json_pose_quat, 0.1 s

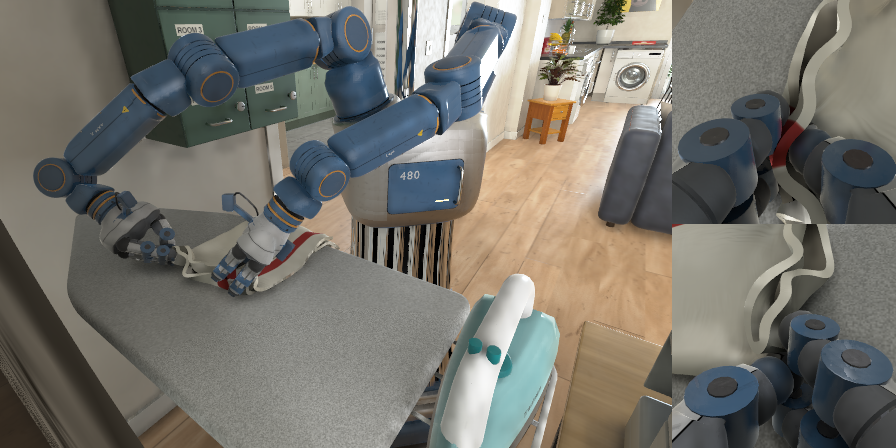R 350 -553 912, 33 72 -61, 77 -58 -27, 0, tips 0 -1 113, 21 7 119, -18 0 116. L 451 -423 916, 7 -69 -72, -96 14 -23, 0, tips 0 9 117, 19 -7 119, -17 -10 121. Camera 958 -319 1254, -88 11 -46, 15 99 -4
{"right": {"position": [0.350, -0.553, 0.912], "rotation": [0.302, -0.827, -0.346, -0.325], "gripper": 0.000, "thumb": [0.000, -0.001, 0.113], "index": [0.021, 0.007, 0.119], "middle": [-0.018, 0.000, 0.116]}, "left": {"position": [0.451, -0.423, 0.916], "rotation": [0.201, 0.575, -0.728, 0.314], "gripper": 0.000, "thumb": [0.000, 0.009, 0.117], "index": [0.019, -0.007, 0.119], "middle": [-0.017, -0.010, 0.121]}}

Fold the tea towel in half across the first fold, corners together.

{"right": {"position": [0.350, -0.553, 0.915], "gripper": 0.002, "thumb": [0.000, -0.016, 0.117], "index": [0.016, 0.019, 0.120], "middle": [-0.016, 0.019, 0.120]}, "left": {"position": [0.451, -0.423, 0.919], "gripper": 0.004, "thumb": [0.000, 0.018, 0.116], "index": [0.015, -0.021, 0.120], "middle": [-0.016, -0.020, 0.120]}}
